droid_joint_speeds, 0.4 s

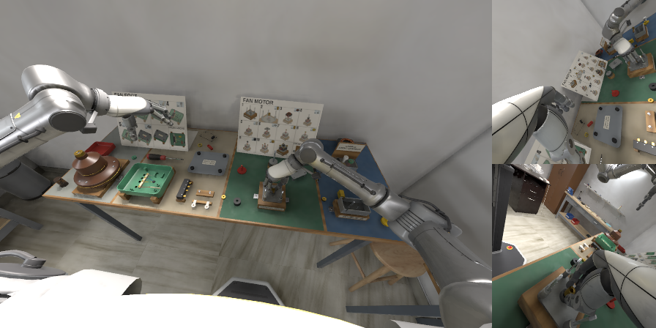R joints 41 37 -47 106 85 -74 -49, 530 -57 77, -1 5 -100, -31 95 6, 6, tips 16 38 134, 26 63 136, 6 58 135, -11 47 60. L joints 9 81 4 133 77 -61 1, 540 385 339, 26 8 -96, -71 69 -14, 104, tips 9 10 133, 25 -112 135, 7 -113 135, -11 -113 131. Torso joints 786. Base. Head 7 49. Camera 132 12 682, 65 8 -75, 13 -99 0

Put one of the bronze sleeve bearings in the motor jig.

[0.00, -0.01, -0.01, -0.02, -0.02, 0.01, 0.01, 1.00, -0.001, 0.000, 0.001, 0.002, 0.003, 0.003, 0.000, 0.001, 0.002, 0.000, 0.000, 0.000, 0.01, 0.00, -0.01, 0.00, 0.00, 0.00, 0.00, 0.00, 0.000, 0.000, 0.000, 0.000, 0.000, 0.000, 0.000, 0.000, 0.000, 0.000, 0.000, 0.000, 0.000, 0.000, 0.000, 0.000, 0.00, 0.00]
